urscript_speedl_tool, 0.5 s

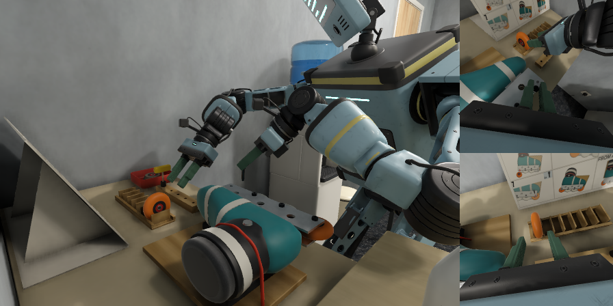R -141 255 680, -53 70 -48, -67 -1 74, 45. L 37 195 648, -67 72 21, 29 -1 96, 12. Base. Camera 357, 0 25 97, 100 -1 0

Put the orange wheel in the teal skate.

speedl(in_tool([0.001, 0.005, 0.101, 0.05, 0.00, -0.03]), a=5) # right
rq_move(151) # right
speedl(in_tool([0.000, 0.000, 0.000, 0.00, 0.00, 0.00]), a=5) # left
rq_move(255) # left
set_base([0.000, 0.000, 0.000])
